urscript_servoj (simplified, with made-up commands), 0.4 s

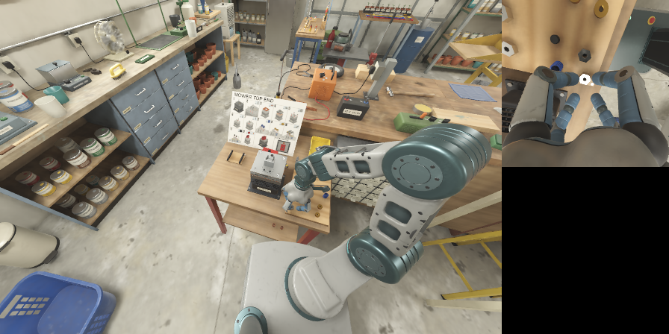R joints 55 -96 12 136 0 32 -100, 359 39 60, -1 0 -100, -77 64 0, 36, tips 0 -28 156, 29 0 156, 0 27 156, -27 0 156. Torso joints 581. Base. Camera 12 174 749, 60 10 -80, 16 -99 0
servoj([0.9672, -1.6747, 0.2143, 2.3699, -0.0013, 0.5649, -1.7430])
rq_move(198)
set_thumb([0.000, -0.028, 0.156])
set_index([0.029, 0.000, 0.156])
set_middle([0.000, 0.027, 0.156])
set_ring([-0.027, 0.000, 0.156])
set_torso([0.581])
set_base([0.000, 0.000, 0.0000])

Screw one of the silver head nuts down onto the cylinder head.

servoj([0.9665, -1.6722, 0.2299, 2.3775, -0.0009, 0.5385, -1.7454])
rq_move(192)
set_thumb([0.000, -0.029, 0.157])
set_index([0.030, 0.000, 0.158])
set_middle([0.000, 0.029, 0.157])
set_ring([-0.029, 0.000, 0.158])
